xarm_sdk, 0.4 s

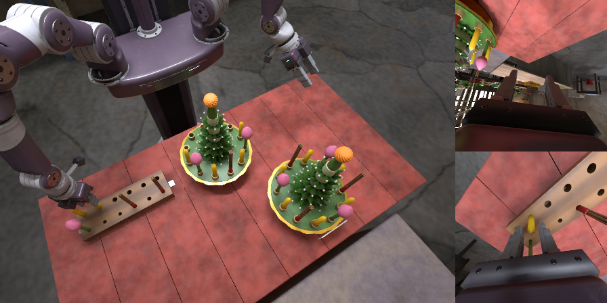R 347 -442 896, 1 -1 -100, 51 86 0, 34. L 389 392 1070, 62 39 -68, -52 86 1, 56. Base. Camera 766 -149 1662, -40 23 -89, 50 86 0
right.set_servo_cartesian([346.5, -441.9, 896.0, -179.9, 0.5, 149.6])
right.set_gripper_position(304)
left.set_servo_cartesian([388.5, 391.7, 1070.1, 179.1, 47.0, -149.5])
left.set_gripper_position(506)
base.move(0.0, 0.0, 0.0)

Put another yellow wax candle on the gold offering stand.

right.set_servo_cartesian([347.4, -441.6, 879.3, -179.9, 0.7, 149.6])
left.set_servo_cartesian([388.8, 391.5, 1070.1, 179.1, 47.0, -149.5])
base.move(0.1, 0.1, 0.0)
